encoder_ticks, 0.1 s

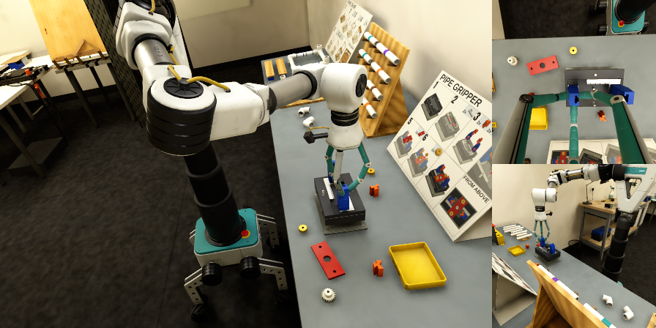R joints 53 75 -75 120 71 -79 -10, 432 -397 140, -3 -3 -100, 56 83 -4, 17, tips 0 -16 198, 14 8 199, -12 7 198. Torso joints 468. Base. Camera 251 -1018 740, -7 80 -59, 98 -6 -19
2651,2897,1196,3412,2855,1148,1936,17,0,-16,198,14,8,199,-12,7,198,468,0,0,2048

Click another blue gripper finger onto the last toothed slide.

2641,2890,1189,3399,2846,1161,1933,0,1,-2,194,-7,-6,190,6,-3,191,468,0,0,2048
